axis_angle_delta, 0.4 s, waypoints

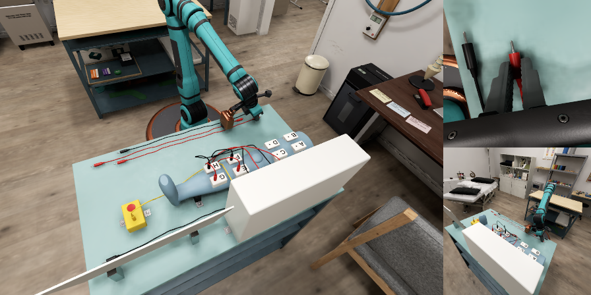R 473 51 865, 12 40 -91, 95 -30 0, 11. Base. Camera 900 -668 1651, -40 47 -79, 69 72 7

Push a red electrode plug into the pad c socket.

position: -0.1 -0.1 1.2; rotation: -0.47 -0.68 0.56 0.4; gripper: 0.0
base: 0.0 0.0 0.0
